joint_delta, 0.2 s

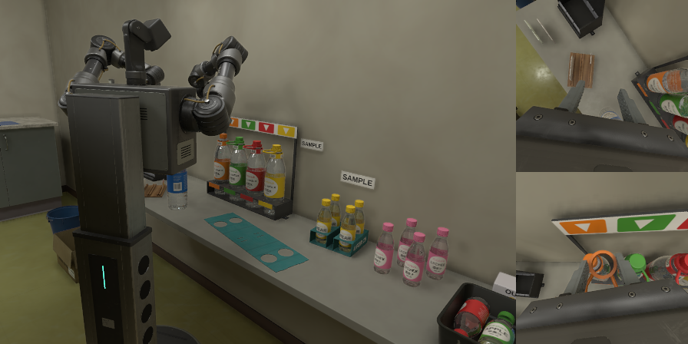R joints 127 -3 -125 90 -66 -5 15, 666 -76 417, 68 -19 -71, -27 -96 1, 49. L joints 129 22 -123 120 -67 -4 18, 550 210 363, 46 12 -88, 26 -97 0, 60. Torso joints 779. Base. Camera -960 -703 629, 93 25 -27, 27 -96 4

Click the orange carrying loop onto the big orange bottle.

R448481507377520534402490 L501500500501500501501500 B500500500
